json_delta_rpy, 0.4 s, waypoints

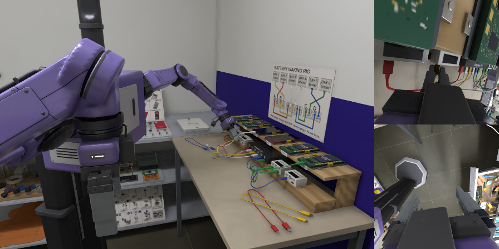R 279 -357 315, 0 0 -100, 42 -91 0, 94. L 457 652 65, 52 -30 -80, 39 -75 54, 14. Base. Camera 478 -656 556, -22 93 -30, 97 22 -1

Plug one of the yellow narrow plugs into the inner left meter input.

{"right": {"position": {"x": 0.1, "y": -2.1, "z": -0.9}, "rotation": {"roll": 0.2, "pitch": 0.0, "yaw": 0.0}}, "left": {"position": {"x": 3.7, "y": -4.8, "z": 6.0}, "rotation": {"roll": -0.4, "pitch": -1.4, "yaw": -0.5}, "grip": 0.31}, "base": {"forward": 0.1, "left": 0.0, "turn_left": -0.1}}
